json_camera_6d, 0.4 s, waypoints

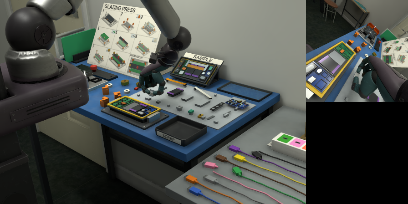R -2 -23 1441, 8 92 39, -79 -18 58, 5, tips 18 32 107, 18 60 108, 6 43 65, -9 40 58, -21 40 53. Base. Camera 617, -8 -90 -42
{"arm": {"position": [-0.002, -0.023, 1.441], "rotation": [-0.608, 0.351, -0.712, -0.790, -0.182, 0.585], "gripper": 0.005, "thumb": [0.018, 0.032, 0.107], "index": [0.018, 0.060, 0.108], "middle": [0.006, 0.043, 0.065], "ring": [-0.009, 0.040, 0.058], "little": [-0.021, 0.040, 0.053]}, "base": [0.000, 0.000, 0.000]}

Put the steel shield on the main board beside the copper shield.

{"arm": {"position": [-0.089, -0.008, 1.406], "rotation": [-0.690, 0.320, -0.650, -0.721, -0.221, 0.657], "gripper": 0.000, "thumb": [0.018, 0.037, 0.104], "index": [0.019, 0.055, 0.106], "middle": [0.006, 0.045, 0.063], "ring": [-0.010, 0.041, 0.057], "little": [-0.021, 0.041, 0.051]}, "base": [0.000, 0.000, 0.000]}
